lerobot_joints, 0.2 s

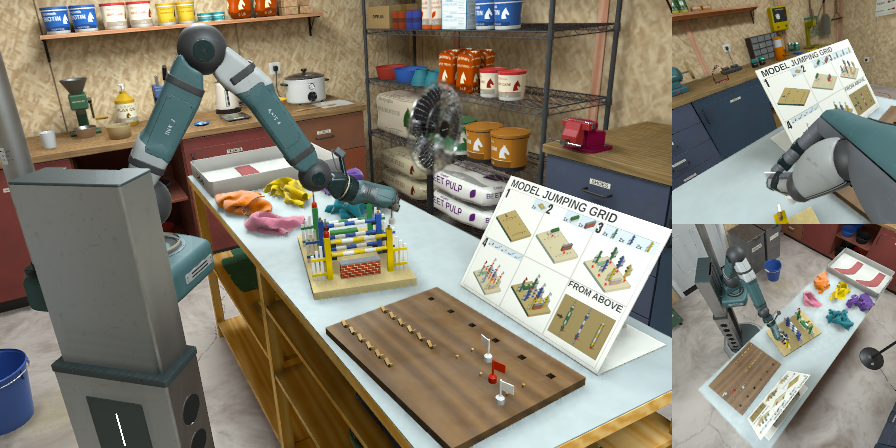R joints 57 24 127 -30 66, 403 -462 208, 76 -17 -63, -24 -97 -4, 0, tips 15 40 124, 17 52 125, 7 45 62. Torso joints 703. Base. Camera -860 -724 684, 88 29 -37, 28 -96 -7
{"j1.pos": 57.1, "j2.pos": 23.6, "j3.pos": 127.3, "j4.pos": -29.5, "j5.pos": 66.0, "grip.pos": 0, "thumb_x.pos": 14.9, "thumb_y.pos": 39.9, "thumb_z.pos": 124.4, "index_x.pos": 16.5, "index_y.pos": 52.0, "index_z.pos": 125.5, "middle_x.pos": 6.6, "middle_y.pos": 45.1, "middle_z.pos": 62.4, "t1.pos": 703.0, "forward.pos": 0.0, "left.pos": 0.0, "turn_left.pos": 0.0}

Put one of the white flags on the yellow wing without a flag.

{"j1.pos": 55.1, "j2.pos": 23.5, "j3.pos": 127.3, "j4.pos": -29.3, "j5.pos": 66.4, "grip.pos": 0, "thumb_x.pos": 16.1, "thumb_y.pos": 48.4, "thumb_z.pos": 121.1, "index_x.pos": 18.2, "index_y.pos": 44.5, "index_z.pos": 123.1, "middle_x.pos": 6.6, "middle_y.pos": 45.1, "middle_z.pos": 62.3, "t1.pos": 703.0, "forward.pos": 0.0, "left.pos": 0.0, "turn_left.pos": 0.0}
